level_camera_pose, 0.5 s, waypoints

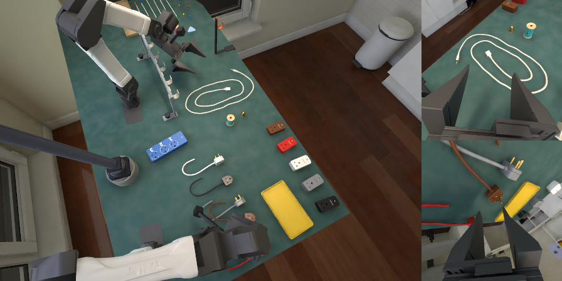R 84 685 33, 53 82 19, 27 -38 88, 37. L -55 636 620, 78 52 -34, -52 25 -82, 75. Camera 754, -1 91 41, 100 1 0
R521671258553582519527462588037 L486659405578552466448525418075

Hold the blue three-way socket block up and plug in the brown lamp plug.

R524676264564577499498503600037
